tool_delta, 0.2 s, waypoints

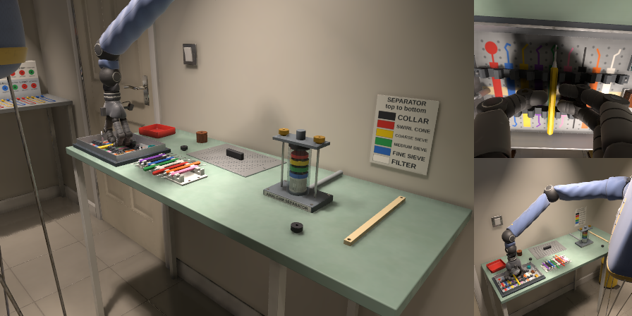R -468 404 1357, 0 100 -2, 71 -1 -70, 15, tips 0 -20 159, 15 18 159, -15 18 160. Base. Camera 1267, 0 32 95, 100 0 0

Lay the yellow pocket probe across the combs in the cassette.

R500500499478501499501t500500500i500499501m500500500 B500500500
